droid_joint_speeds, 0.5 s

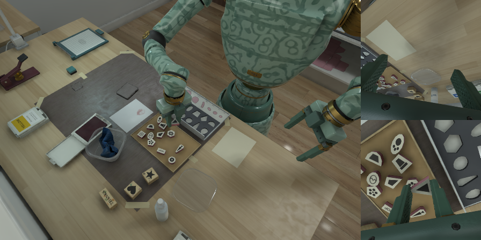R joints 54 31 -48 101 103 -135 40, 497 -188 64, 3 0 -100, -86 51 -2, 29. L joints 81 61 -71 122 108 -85 24, 467 196 177, 21 -36 -91, 87 50 0, 100. Torso joints 271. Base. Camera 951 60 753, -54 -26 -80, -46 89 2

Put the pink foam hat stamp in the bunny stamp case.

[-0.50, 0.50, 0.07, 0.90, -0.02, 0.09, -0.16, 0.81, 0.00, 0.00, 0.00, 0.00, 0.00, 0.00, 0.00, 0.09, 0.000, 0.000, 0.000, 0.000]
